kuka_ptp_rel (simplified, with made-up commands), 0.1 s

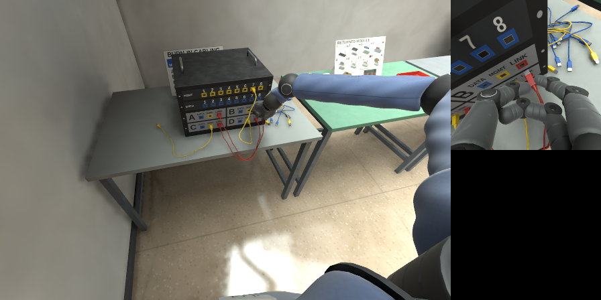R joints 84 56 -99 99 -44 -36 -116, 948 -412 934, 67 -9 -74, -45 -84 -30, 0, tips 0 -1 170, 15 25 177, -15 -24 120. Torso joints 758. Base. Head -14 46. Camera 135 -27 1574, 67 -16 -73, -24 -97 0

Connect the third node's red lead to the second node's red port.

PTP_REL {A1 -0.12, A2 -0.05, A3 0.08, A4 -0.28, A5 0.59, A6 0.13, A7 -0.27}
